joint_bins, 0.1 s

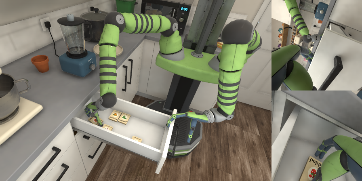R joints 30 64 19 85 93 -72 -29, 619 -470 14, 0 0 -100, -32 -95 0, 92, tips 15 -13 143, 23 94 144, 6 94 144. L joints -34 76 -39 121 -42 -92 -26, 573 -1 102, 64 -37 -68, 2 89 -47, 118, tips 15 28 141, 23 -110 144, 6 -110 144. Torso joints 535. Camera 1079 -102 747, -72 -22 -65, -36 93 8

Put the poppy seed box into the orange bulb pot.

128 128 128 128 128 128 127 198 128 128 128 128 128 128 128 128 128 128 128 128 128 128 128 128 255 128 128 128 128 128 128 128 127 127 128
